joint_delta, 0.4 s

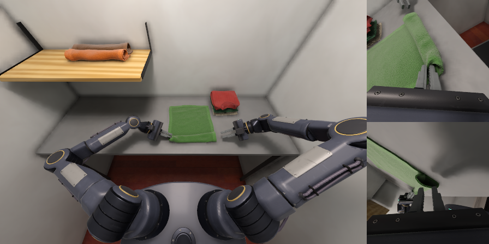R joints 50 40 27 99 17 59 14, 434 -240 850, 5 81 -58, -77 -34 -54, 16. L joints 60 81 77 107 -55 53 -93, 440 83 831, 0 -81 -58, -82 33 -47, 4. Torso joints 461. Base. Head 0 52. Camera 48 0 1468, 61 0 -79, 0 -100 0

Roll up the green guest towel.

R577539626493391494104503 L500501499500499499500496 T501 B500500500 E501499
